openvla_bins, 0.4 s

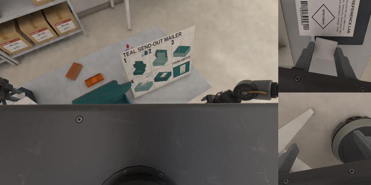R 425 106 750, 0 35 94, 1 94 -35, 110. L -649 21 628, 0 35 94, -40 -86 32, 40. Base. Camera 1490, 0 -35 -94

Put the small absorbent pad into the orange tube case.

128 128 128 128 128 128 255 195 97 139 128 125 122 87 128 128 128
